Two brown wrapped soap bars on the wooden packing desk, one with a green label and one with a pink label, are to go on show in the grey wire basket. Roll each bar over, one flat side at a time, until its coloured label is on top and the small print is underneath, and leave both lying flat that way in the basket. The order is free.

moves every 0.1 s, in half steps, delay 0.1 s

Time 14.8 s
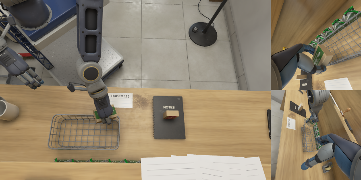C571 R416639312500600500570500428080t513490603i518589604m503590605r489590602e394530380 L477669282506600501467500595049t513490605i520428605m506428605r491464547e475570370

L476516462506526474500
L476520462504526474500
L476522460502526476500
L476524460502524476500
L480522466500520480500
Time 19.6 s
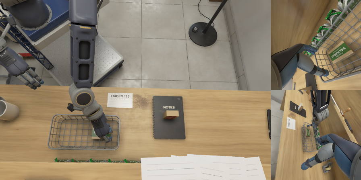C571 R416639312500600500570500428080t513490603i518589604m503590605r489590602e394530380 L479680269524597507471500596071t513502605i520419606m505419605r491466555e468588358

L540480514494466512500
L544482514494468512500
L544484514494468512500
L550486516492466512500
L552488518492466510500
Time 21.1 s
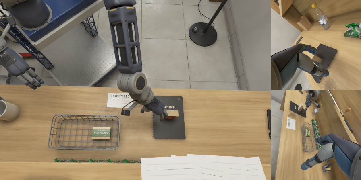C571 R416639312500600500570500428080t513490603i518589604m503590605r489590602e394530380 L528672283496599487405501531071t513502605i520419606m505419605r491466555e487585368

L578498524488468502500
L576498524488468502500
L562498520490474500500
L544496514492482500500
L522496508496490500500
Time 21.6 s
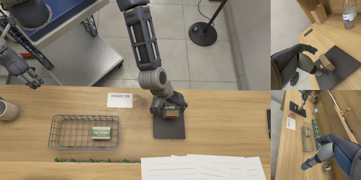C571 R416639312500600500570500428080t513490603i518589604m503590605r489590602e394530380 L547672288499597475400500504071t513502605i520419606m505419605r491466555e493590370

hold
L500498502
hold
Lt500504500i500496500m500496500
L498512500t500508499i500494500m500491500
L500526496i500493499
L500536494498500500500
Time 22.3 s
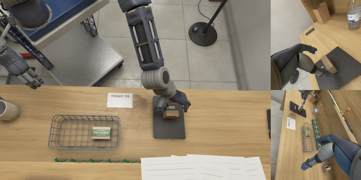C571 R416639312500600500570500428080t513490603i518589604m503590605r489590602e394530380 L549673289500597474400500501078t513506604i520415606m505415606r491466555e494592370

L498538494
L498536494t500501500
L500530494
L500522496
L498514498
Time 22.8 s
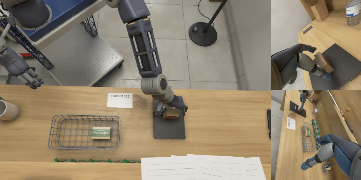C571 R416639312500600500570500428080t513490603i518589604m503590605r489590602e394530380 L550683286500596474400500501081t513510603i520411604m505410605r491466555e494600367

L498506500
hold
L500498502
hold
Lt500495501i500504501m500504500
Lt500494501i500507501m500505500
Lt500494501
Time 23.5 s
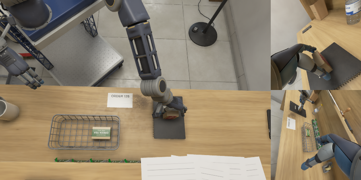C571 R416639312500600500570500428080t513490603i518589604m503590605r489590602e394530380 L550685286500596474400500501081t513510603i520412605m505411605r491466555e494603367

Li500505500m500505500
Li500504500m500505500
Li500504500m500505500
Lt500504500i500504500m500505500
Li500504500m500505500
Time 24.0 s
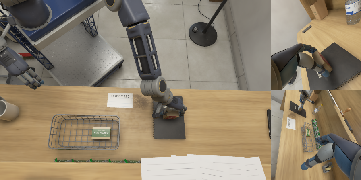C571 R416639312500600500570500428080t513490603i518589604m503590605r489590602e394530380 L550685286500596474400500501071t513504605i520421605m505419605r491466555e494603367

Li500504500m500505500
Li500504500m500505500
Li500504500m500505500
Lt500501500i500505500m500505500
Li500505500m500505500
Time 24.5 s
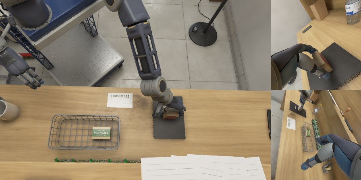C571 R416639312500600500570500428080t513490603i518589604m503590605r489590602e394530380 L550685286500596474400500501069t513508604i520427605m505426605r491466555e494603367

Li500505500m500505500
Li500505500m500505500
Li500505500m500505500
Li500505500m500505500
Li500505500m500505500
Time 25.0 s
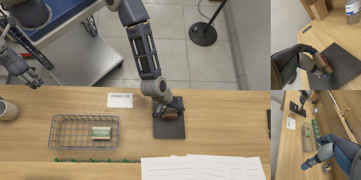C571 R416639312500600500570500428080t513490603i518589604m503590605r489590602e394530380 L550685286500596474400500501062t513508604i520434605m505434605r491466555e494603367

Li500505500m500505500
Li500506500m500506500
Lt500495501i500502499m500502499
Lt500481503i499506498m500506497r500500498
Lt501468503i499511497m500510496
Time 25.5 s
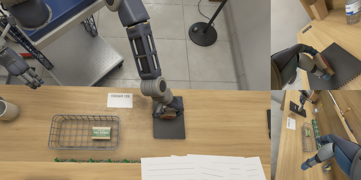C571 R416639312500600500570500428080t513490603i518589604m503590605r489590602e394530380 L550685286500596474400500501057t513509604i520440606m505439606r491466555e494603367

Lt501465501i498515496m500514495r500500497
Li498516496m499515495
Li498518495m499517494r500500498
Lr500500498
L500492502r500500498
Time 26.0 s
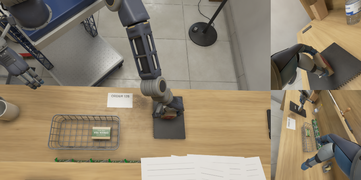C571 R416639312500600500570500428080t513490603i518589604m503590605r489590602e394530380 L550685286500596474400500501050t513502605i520439605m505439605r491466552e494602367

L498484502500502500500
L494474504500504500500r500500498
L486470508500508500500e494462508
L478472512500514500500
L472478514500520500500r500499498
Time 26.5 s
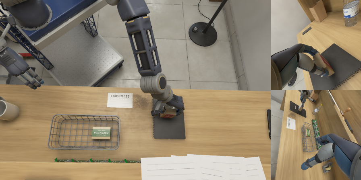C571 R416639312500600500570500428080t513490603i518589604m503590605r489590602e394530381 L548681287499597474400500506050t512502605i520439605m505439605r491466549e494597368

L468482518500524500500
L460486520500528500500
L460490520500530500500
L462494520500534502500t502471500r500499499
L464498520500536502500
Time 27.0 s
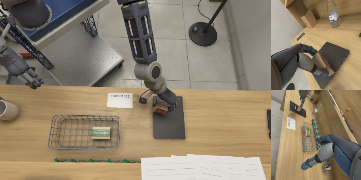C571 R416639312500600500570500428080t513490603i518589604m503590605r489590602e394530381 L538677291492597475405500531050t512502605i520439605m505439605r491465547e492584372

L468500518500536500500
L470500514500538500500
L474500514500538500500
L478502512500538500500
L478506512500536500500
